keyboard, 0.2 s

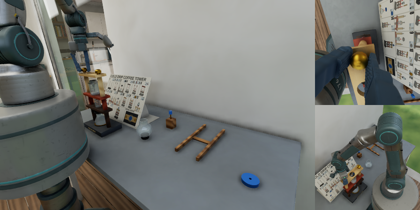R -398 88 901, -1 100 1, 93 0 37, 28. Base. Camera 423, -3 34 94, 100 7 0

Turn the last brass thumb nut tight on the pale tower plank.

> s3 e12 x8
